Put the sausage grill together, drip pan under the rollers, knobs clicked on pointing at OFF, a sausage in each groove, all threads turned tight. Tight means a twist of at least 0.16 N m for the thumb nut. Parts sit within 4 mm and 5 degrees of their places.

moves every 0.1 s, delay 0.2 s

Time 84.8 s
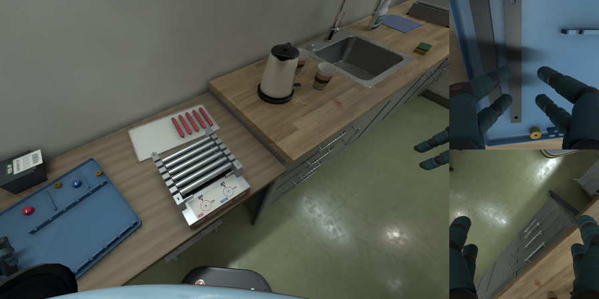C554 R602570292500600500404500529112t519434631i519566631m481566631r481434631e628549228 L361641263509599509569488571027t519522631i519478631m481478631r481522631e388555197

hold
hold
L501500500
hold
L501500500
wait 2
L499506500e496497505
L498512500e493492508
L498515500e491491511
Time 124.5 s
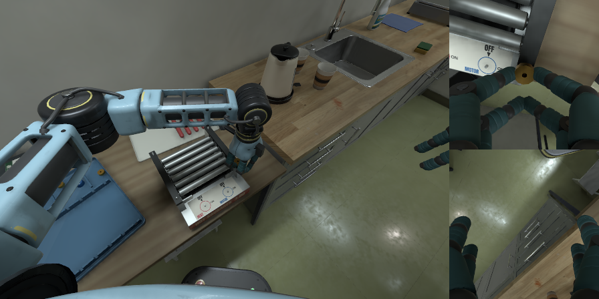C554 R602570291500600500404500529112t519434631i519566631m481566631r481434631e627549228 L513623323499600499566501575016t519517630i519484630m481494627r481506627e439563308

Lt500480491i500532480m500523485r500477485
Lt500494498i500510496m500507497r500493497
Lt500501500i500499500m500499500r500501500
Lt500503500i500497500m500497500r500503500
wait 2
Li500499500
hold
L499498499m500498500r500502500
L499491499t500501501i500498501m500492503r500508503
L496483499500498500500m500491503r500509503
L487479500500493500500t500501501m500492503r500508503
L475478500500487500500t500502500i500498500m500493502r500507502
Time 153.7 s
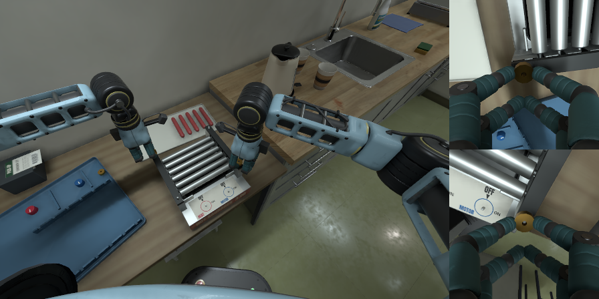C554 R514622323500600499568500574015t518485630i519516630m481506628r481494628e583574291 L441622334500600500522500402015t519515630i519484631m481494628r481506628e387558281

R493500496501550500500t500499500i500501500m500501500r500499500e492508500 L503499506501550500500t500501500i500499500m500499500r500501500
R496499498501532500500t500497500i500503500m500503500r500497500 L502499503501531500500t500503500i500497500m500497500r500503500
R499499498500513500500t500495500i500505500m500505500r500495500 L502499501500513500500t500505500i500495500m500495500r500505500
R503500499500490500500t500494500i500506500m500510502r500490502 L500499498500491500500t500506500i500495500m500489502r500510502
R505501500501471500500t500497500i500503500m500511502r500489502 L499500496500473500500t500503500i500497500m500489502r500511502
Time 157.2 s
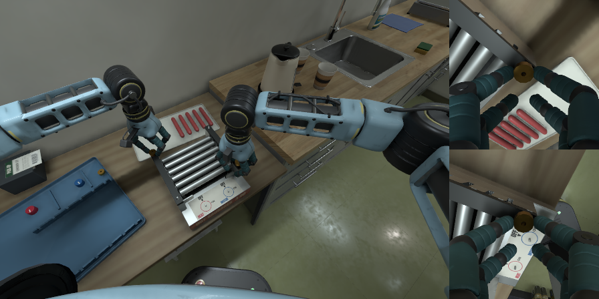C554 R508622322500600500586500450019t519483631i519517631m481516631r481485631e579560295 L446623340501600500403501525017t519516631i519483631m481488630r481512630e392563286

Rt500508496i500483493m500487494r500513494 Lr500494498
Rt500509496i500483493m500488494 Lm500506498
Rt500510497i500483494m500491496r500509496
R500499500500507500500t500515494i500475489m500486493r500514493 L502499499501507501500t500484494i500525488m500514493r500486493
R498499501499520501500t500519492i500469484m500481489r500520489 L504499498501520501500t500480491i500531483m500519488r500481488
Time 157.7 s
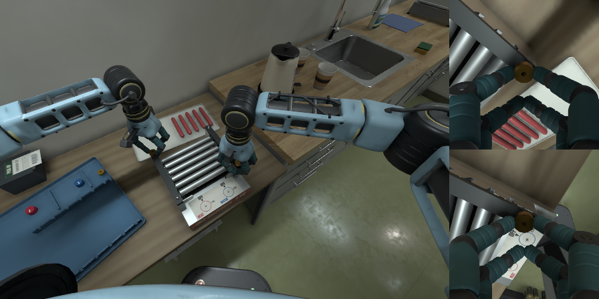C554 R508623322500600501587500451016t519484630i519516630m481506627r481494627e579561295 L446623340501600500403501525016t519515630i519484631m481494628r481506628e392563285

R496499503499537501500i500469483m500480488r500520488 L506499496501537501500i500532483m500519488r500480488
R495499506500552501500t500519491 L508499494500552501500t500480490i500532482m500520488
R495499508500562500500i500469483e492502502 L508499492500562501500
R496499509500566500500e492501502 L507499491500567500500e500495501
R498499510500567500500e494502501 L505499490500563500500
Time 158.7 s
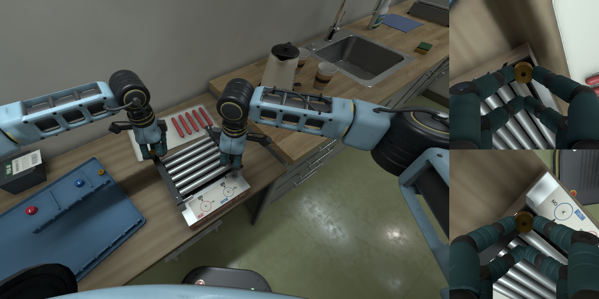C554 R506622328500600500458500409014t519485630i519516631m481505627r481495627e576563296 L450623335500600500500500600014t519514630i519484631m481495627r481505627e391561285

R509500505500562500500
R508499503500554500500e503502499
R507499501500543500500e504500499
R506499500500533499500
R504499499500522499500
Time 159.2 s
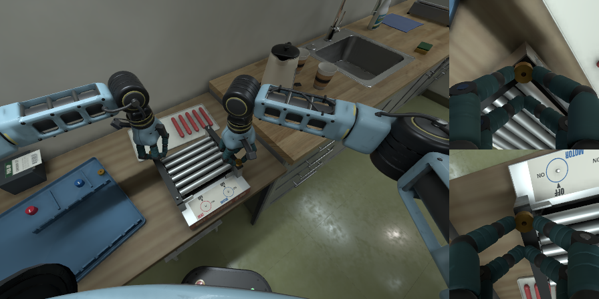C554 R509623331500600500402500480014t519485630i519515631m481505627r481495627e577565295 L450623334501600500515500599014t519514630i519484631m481495627r481505627e391561285

hold
R501499499501504500500
hold
hold
R500499500500500500500
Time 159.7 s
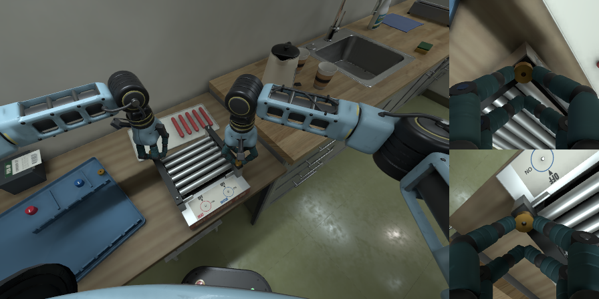C554 R510622331500600500400500506014t519485630i519515631m481505627r481495627e578565295 L450623334501600500515500599014t519514630i519484631m481495627r481505627e391561285

hold
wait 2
R502499499500510500500 L500499497500511500500
R504499499500522500500 L499499495500522500500
R506499498500535500500 L498499494501535500500
R507499497500543500500 L497499493501543500500
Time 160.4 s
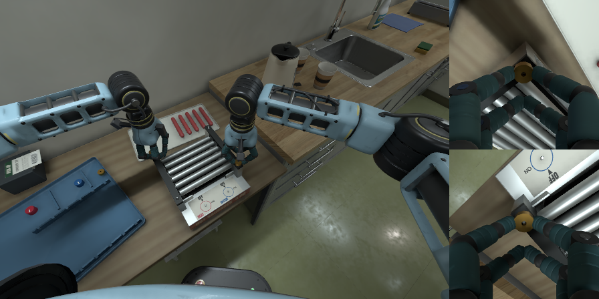C554 R511622331500600500401500512014t519485630i519515631m481505627r481495627e578566295 L450623334501600500521500598014t519514630i519484631m481495627r481505627e391561285

R507499496500543500500 L496499493500542500500
R506499496500538500500 L496499494500537500500
R504499496500531500500e503500499 L496499495500531500500
R503499497500525500500 L497499496501525500500
R502499498500516500500 L498499498500516500500
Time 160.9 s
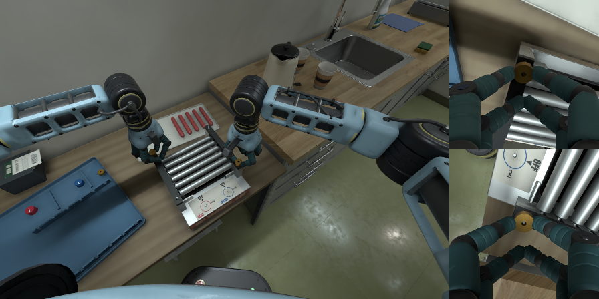C554 R513622330500600500424500565014t519485630i519515631m481505627r481495627e581568293 L448623332501600500571500570014t519515630i519484631m481495627r481505627e389561283

hold
R501499499
L500499499
L500499499501500500500
hold
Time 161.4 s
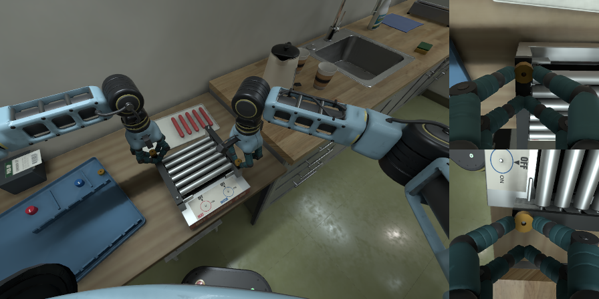C554 R514622329500600500437500578014t519485630i519515631m481505627r481495627e581568293 L448623331501600499583500556014t519515630i519484631m481495627r481505627e389561283

hold
R501499498500510500500 L498499499500510500500
R502499496500522500500 L497499498500521500500
R503499494500535500500 L495499497500535500500t499480491i501532482
R503499493500543500500 L493499497501542500500
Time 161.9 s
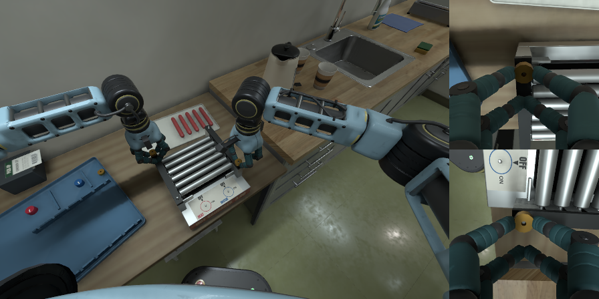C554 R514622329500600500446500584014t519485630i519515631m481505627r481495627e581568293 L447623331501600499589499546014t519515630i519484631m481495627r481505627e388561282

R503499493500542500500 L493499498501542500500e497495497
R502499493500537500500 L494499499500536500500
R501499494500531500500 L495498500500530500500
R501499495500525500500e502500499 L496499500500525500500
R500499497500516500500 L497499500500516500500
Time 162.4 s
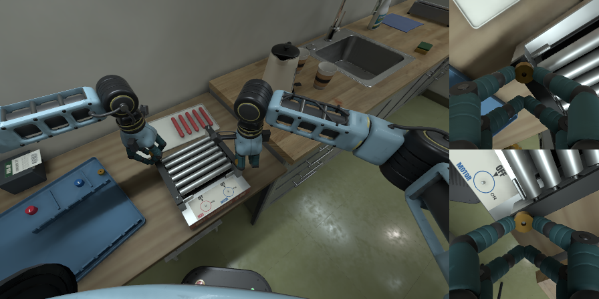C554 R515622326501600500501500600014t519485630i519515631m481505627r481495627e583571292 L445622330501600499600499491014t518515630i519485631m481495627r481505627e387559281

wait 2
R501499499
hold
R501499499500502500500 L500499499501501500500
R500499498500511500500 L499499500501509500500
R500499496500522500500 L497499500500518500500
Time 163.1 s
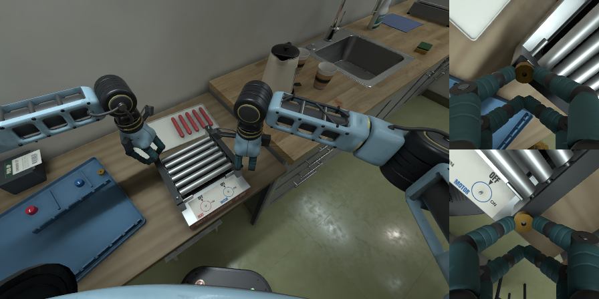C554 R515622326501600500515500599014t519485630i519515631m481505627r481495627e583571292 L444623330501600499597499476014t518515631i519485631m481495627r481505627e387559280

R499499494500534500500 L496499501500529500500
R498499493500542501500 L495499502500536500500
R497499493500542501500 L495499503500536500500
R497499494500537500500 L496498503500532500500
R497499495500531500500 L497499503501528500500
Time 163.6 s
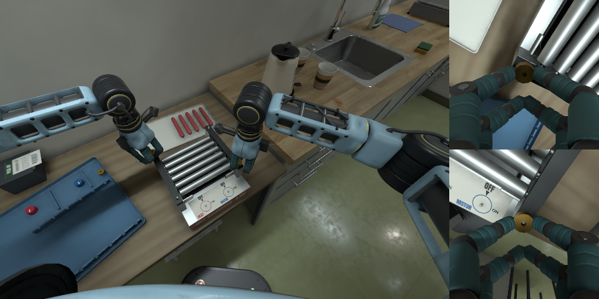C554 R514622324501600499548500588014t519484630i519515631m481505627r481495627e583572291 L443623331501600499586499448014t519515630i519485631m481495627r481505627e386559280

R497499496500525500500 L498499502501524500500
R498499497500516500500e499501500 L499499501501516500500
Rt500519492i500469482
L500498500500502500500
hold
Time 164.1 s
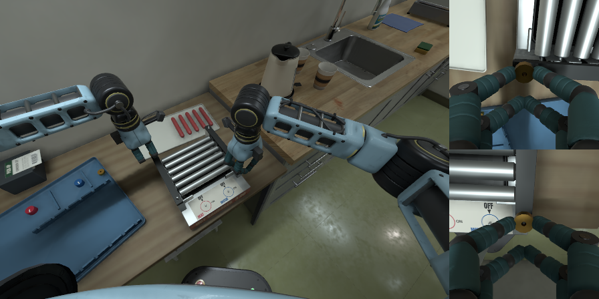C554 R513622322500600499582500557014t518485630i519515631m481505627r481495627e582575291 L441623332500600499557499418014t519515631i519485631m481495627r481505627e386559280

hold
R499499498501508500500 L500499500500507500500
R498499497501518500500 L499499501500512500500
R496499497500528500500 L499499501500511500500
R495499497500534500500
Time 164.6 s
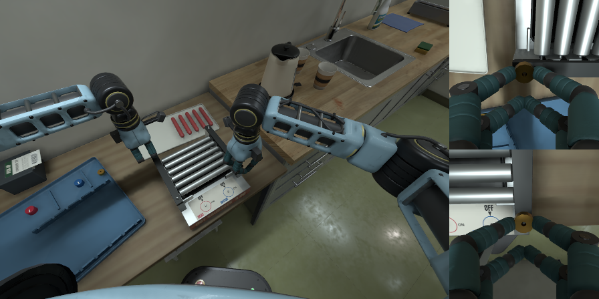C554 R512622322501600500587500549014t518485630i519515631m481505627r481495627e581575291 L441623332500600499551499414014t519515631i519485631m481495627r481505627e386559280

R495499497500533500500e495504500
R496499498500530500500e496503500
R496499498500526501500e497502500 L500499500501501500500
R497499499501523500500
R498499499501515500500
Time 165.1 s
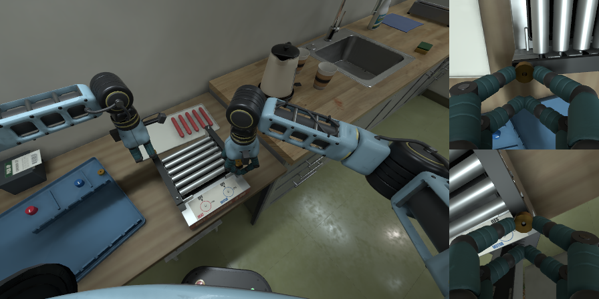C554 R510623322500600499600500505014t517485630i519515631m481505627r481495627e579577291 L441623333500600499547499412014t519515631i519485631m481495627r481505627e386559280

R499499499500508500500
Rt502519492i499469482 Li501531482
Ri499469482 Li501531482
Ri498469482 Li501531482
Ri498469482 L500499499i501531482
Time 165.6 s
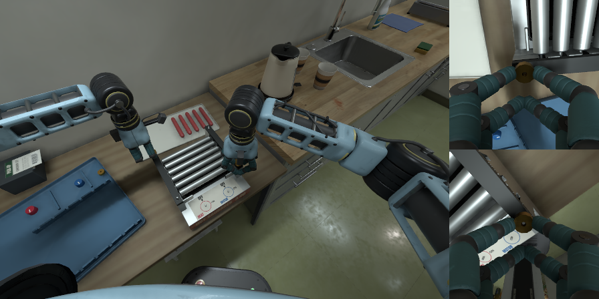C554 R510623322500600499600500492014t517484630i519515631m481505627r481495627e579578291 L441623333500600499547499412014t519515631i519485631m481495627r481505627e386559280

Ri498469482 Li501531482
Ri498469482 Li501531482
Ri498469482 Li501531482
Ri498469482 Li502531482
Ri498469482 Li502531482
Rm500481488r500519488 Lm500519488
Rr500518488 Lr500481488
Rt501518492i500470483m500483489r500517489 Lt499480491i500530484m500517489r500483489
Rt501509497i500485494m500493496r500507496 Lt499490496i500515493m500507495r500493495
Rt500499500i500501500m500503500r500497500 Lt500501500i500499500m500497500r500503500
Rt500498500i500502500m500505500r500495500 L500498500t500502500i500498500m500495500r500505500
Rt500496500i500504500m500507500r500493500 Lt500504500i500496500m500493501r500507501
Rt501494500i500505500m500511502r500489502 Lt499505500i500494500m500489502r500511502
Ri500505500m500511503r500488503 Lt499505500i500495500m500488503r500511503
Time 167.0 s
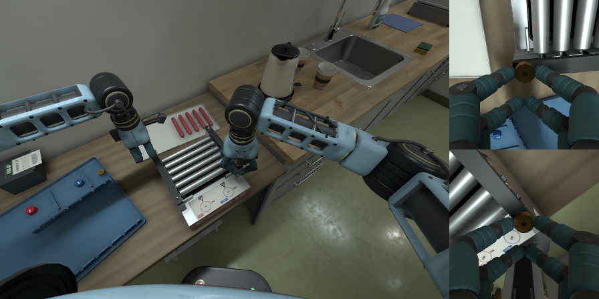C554 R510622322500600499600500492020t517482630i519518631m481510627r481490627e579578291 L441623333500600500547500412020t520519631i519483631m481490627r481510627e386559280

Rt501498501i500503500m500509503r500490503 Lt499502500i500497500m500490503r500509503
Ri500501500m500506502 Lr500506502
R501494499 L501495498t500499500
R501486499 L501488498
R508478496 L496480498500499500500
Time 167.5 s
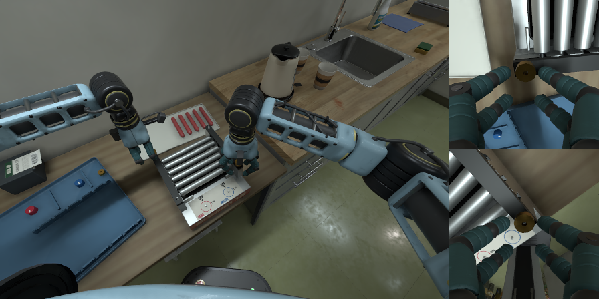C554 R510622322500600499600500491029t518478631i519522631m481522630r481478630e579578291 L441622333500600500546500411029t518523631i519478631m481478631r481522631e386559280

R519474493 L487476496499497501500t500501500i500498500m500498500r500502500
R534473488 L474481493499495501500t500502500
R547472484500501500500e542487486 L463492490499492502500i500498500m500498500r500502500
R556471481e551479480 L453504489499491502500
R560470480e555468475 L447512487498490503500t500501500
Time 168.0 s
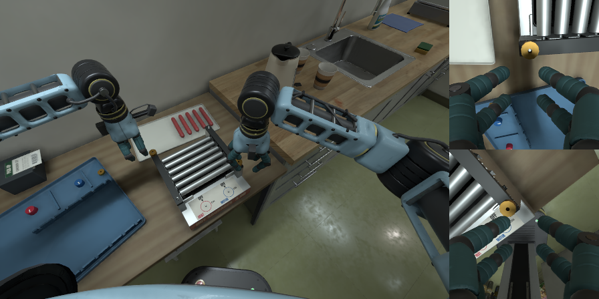C554 R519611318500600500600500491029t518478631i519522631m481522631r481478631e588574288 L433615331499600499551499414031t519524631i519476631m481476631r481524631e383556274

R561470479e554467469 L443517487498489503500
R561470479499501499500e549473464 L442519486498489503500
R561470479e543479460 L443521487498488503500
R561470479499501499500e541481454 L443522486498489503500
R561470480500501500500 L444525487498489503500
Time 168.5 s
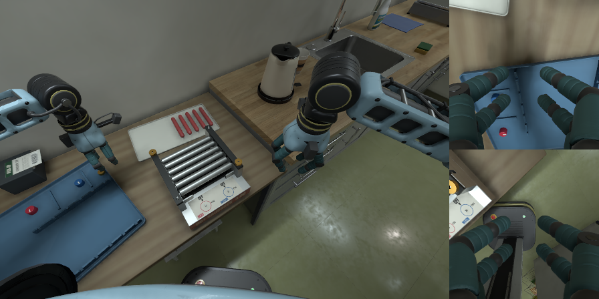C554 R545598310500600500599500490029t518478631i519522631m481522631r481478631e611562275 L408622326496600495565499424033t519525631i519476631m481476631r481524631e376555261

R561471480 L445527487499489503500
R561471479 L448528487498489503500
R561471479499501499500 L451526488498490503500
R561470479 L460521491499491503500
R561470479499501499500 L470516493500494502500
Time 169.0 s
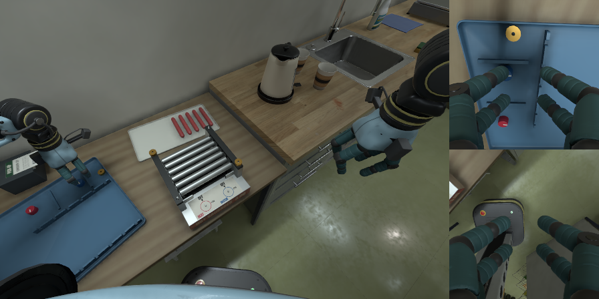C554 R572586302499600501599501489029t518478631i519522631m481522631r481478631e625554251 L384634321494599491577499436033t519525631i519476631m481476631r481524631e374555254

R559471480 L482510495500496501500
R557472480
R548476483
R537482487500501499500
R523489492
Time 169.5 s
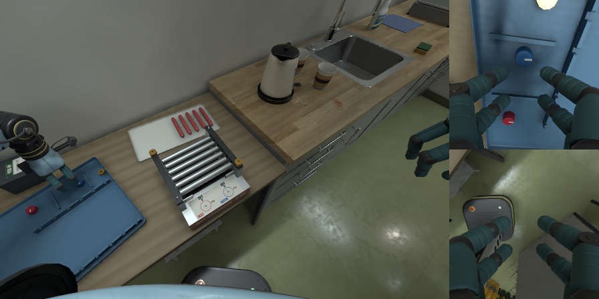C554 R596573294499600501599501488029t518478631i519522631m481522631r481478631e628549231 L376639319493599490581499441033t519525631i519476631m481476631r481524631e374555254

hold
R504498498
hold
hold
hold
hold
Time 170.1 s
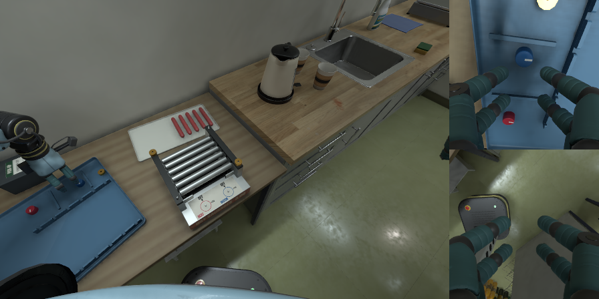C554 R602571292500600501599500487029t518478631i519522631m481522631r481478631e628548227 L376639319493599490580500441033t519525631i519476631m481476631r481524631e374555254

hold
R500501499 L500500500
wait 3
L500506499
L500512498500500501500
L500517498
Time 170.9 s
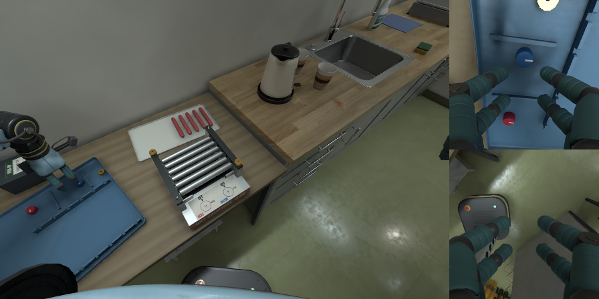C554 R602571292500600501599500487029t518478631i519522631m481522631r481478631e628548227 L376639319493599490580500441033t519525631i519476631m481476631r481524631e374555254

L500517499
L500516499
L500514499
L500509499
hold
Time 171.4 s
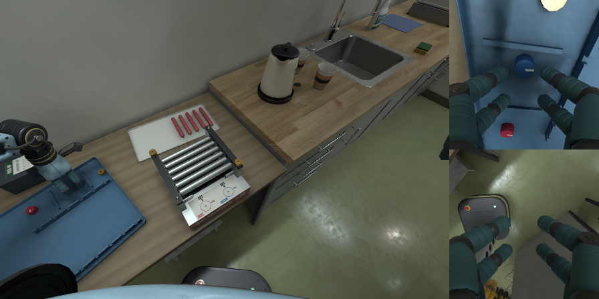C554 R602571292500600501599500487029t518478631i519522631m481522631r481478631e628548227 L376647319492599490581500441033t519525631i519476631m481476631r481524631e375557256

hold
Lt500494500i500506500m500505500r500495500
Lt500496499i500505499m500504499r500496499
Lt500487496i500520493m500520494r500480494
Lt500496500i500505500m500504500r500496500
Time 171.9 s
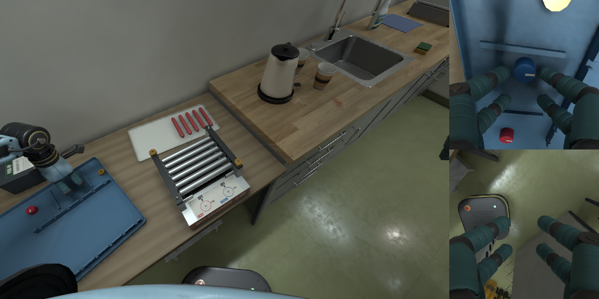C554 R602571292500600501599500487029t518478631i519522631m481522631r481478631e628548227 L376648319492599490580500441026t519521631i519479631m481478631r481522631e375558257

Lt500502501i500497501m500502501r500499501
Lt500501500i500499500m500498502r500502502
Lt500488495i500520492m500517493r500483493
Lt500475488i500537479m500534480r500466480
Lt500470483i500543470m500538471r500462471
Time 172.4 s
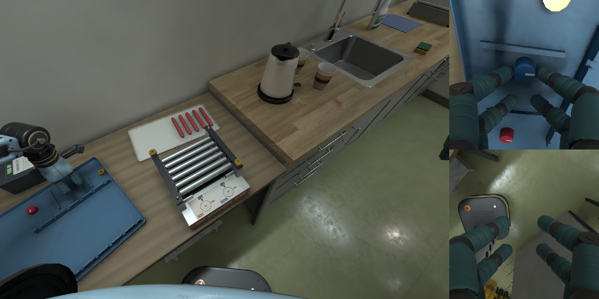C554 R602571292500600501599500487029t518478631i519522631m481522631r481478631e628548227 L375648319492599490580500441020t519519630i519483630m481489629r481512629e375558257

Lt500471484m500531475r500469475
hold
hold
L500492499
L502484499500499500500
L510476499500494500500
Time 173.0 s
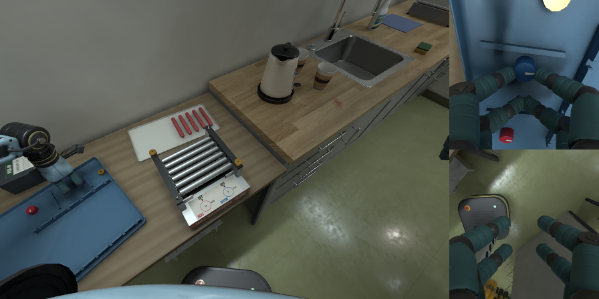C554 R602571292500600501599500487029t518478631i519522631m481522631r481478631e628548227 L376648319492599490580500441016t519517629i519484630m481495627r481505626e375557257

L521473499500487500500
L536472498500477500500
L548473498500469500500
L556473497500463500500
L560473497500461499500
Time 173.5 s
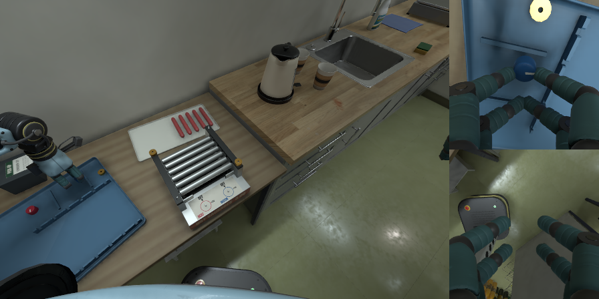C554 R602571292500600501599500487029t518478631i519522631m481522631r481478631e628548227 L384637319494599489590501457016t519517629i519484630m481495627r481505626e374555254

L561473496500461499500
L561474496499461499500t500472485i500542469
L561474497499460499500
L562476497499460499500
L562479496500460499500e507501523
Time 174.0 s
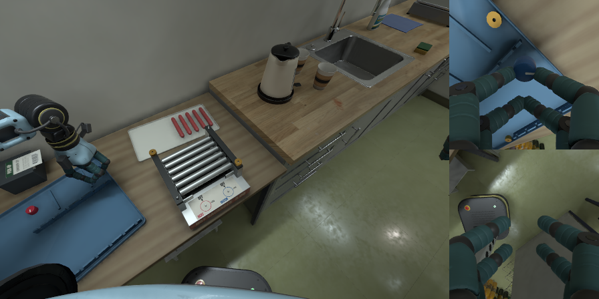C554 R602571292500600501599500487029t518478631i519522631m481522631r481478631e628548227 L410626318501599488599501514016t519517629i519484630m481495627r481505626e375556258

L562481496500461500500e509500526
R500499499 L563484496500461500500
L563487496499461499500
L564491496500460499500
L565494496500460499500
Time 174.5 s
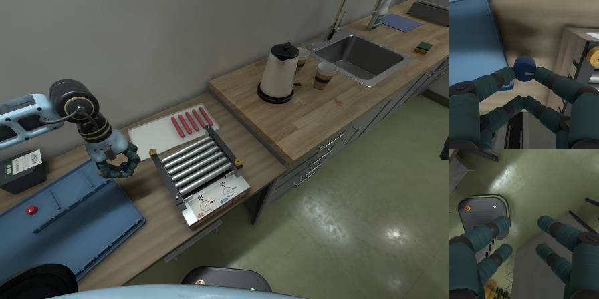C554 R602571292500600501599500487029t518478631i519522631m481522631r481478631e628548227 L438617317507599491574501567016t519517629i519484630m481495627r481505626e380556270

L565497496500460499500
L566499496500460499500
L565501496500460499500e537505541
L565503496500460499500e542506540
L563508496500461499500
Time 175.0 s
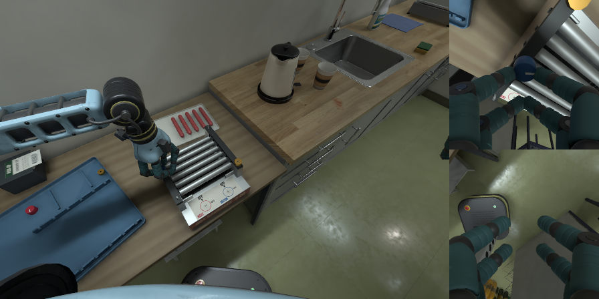C554 R602571292500600501599500487029t518478631i519522631m481522631r481478631e628548227 L467615315511599497523500597016t519517629i519484630m481495627r481505626e392559288

L562514496500461499500
L560521496501461499500
L557525496501462499500
L547528497501468499500
L534529497500476499500
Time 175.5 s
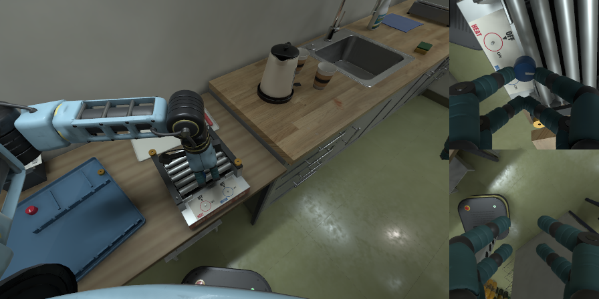C554 R602571292500600501599500487029t518478631i519522631m481522631r481478631e627548227 L491620314511599503470501595016t519517629i519484630m481495627r481505626e410563300

L520527498501485499500
L509523499501492499500
L502515500
hold
hold
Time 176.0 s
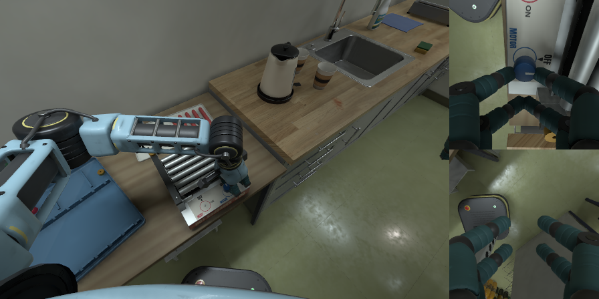C554 R602571292500600501599500487029t518478631i519522631m481522631r481478631e627548227 L506632313510599507440500580016t519516629i519484630m481495627r481505626e425572304

L499500499500500500500
L499500499
hold
L499502500
L499504500
L499506500500501499500t500472486i500543468
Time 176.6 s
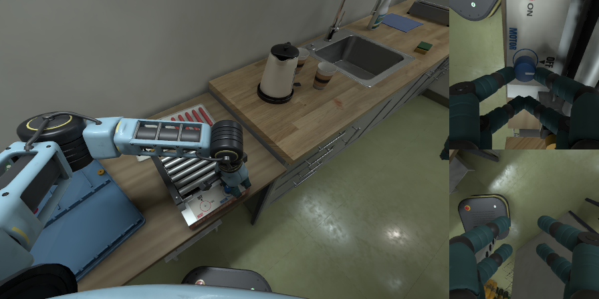C554 R602571292500600501599500487029t518478631i519522631m481522631r481478631e627548227 L506633314510599507439500579016t519516629i519484630m481495627r481505626e425572304

L499506499
L499506499
L499506499
L499506500
L499506500
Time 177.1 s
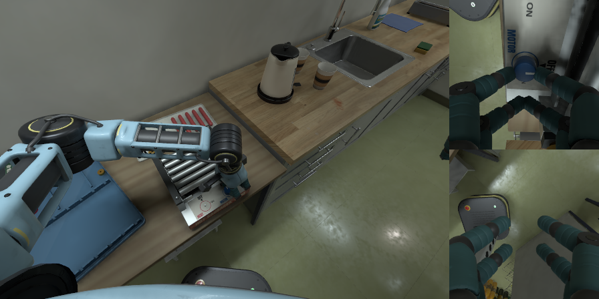C554 R602571292500600501599500487029t518478631i519522631m481522631r481478631e627548227 L506636314511599507440501580016t519517629i519484630m481495627r481505626e425573303

L499507499
L499509499
hold
Lt500471484i500542469
hold
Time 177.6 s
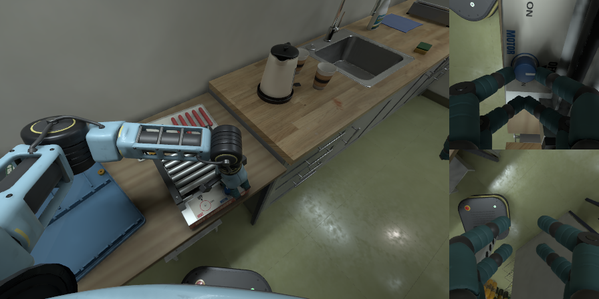C554 R602571292500600501599500487029t518478631i519522631m481522631r481478631e627548228 L507637314511599507440501580016t518517629i519485630m481495627r481505626e425574304

hold
L499504499
L498501499t500477489i500534480m500525483r500475483
Lt500492497i500513495m500509495r500491495
L499501499t500501500i500499500m500499500r500501500
Lt500503500i500497500m500497500r500503500
L499501499t500504500i500497500m500496500r500504500
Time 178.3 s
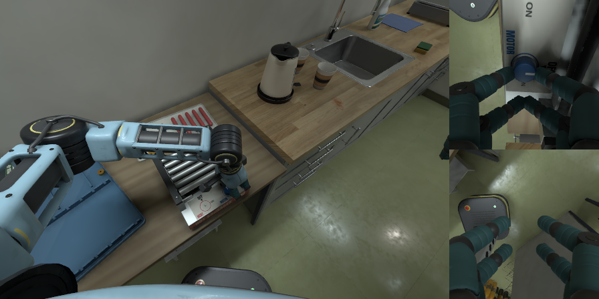C554 R602571292500600501599500487029t518478631i519522631m481522631r481478631e627548227 L506637314510599507440501580018t518517629i519483630m481495627r481506627e425574303

hold
Li500498500
Lt500499500i500499500
L499498499
L499492499
L497484499t500500501i500499500m500493502r500507502
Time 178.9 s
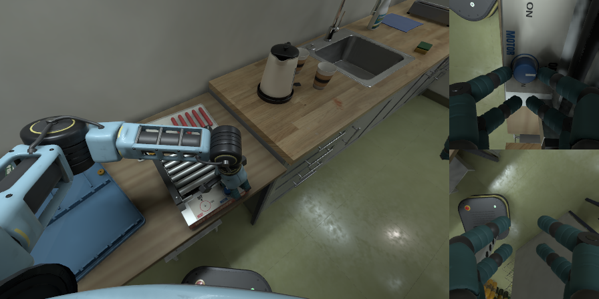C554 R602571292500600501599500487029t518478631i519522631m481522631r481478631e627548227 L506637314511599507440501580025t518521629i519479630m481490627r481510627e425574303

L488476499m500491502r500509502
L477470498t500503501i500497501m500489503r500511503e477482498
L463467496t500503501i500497501m500491502r500509502
R498499499500500500500 L453465495501500499500t500503501r500506502
L445467495m500496501r500504501
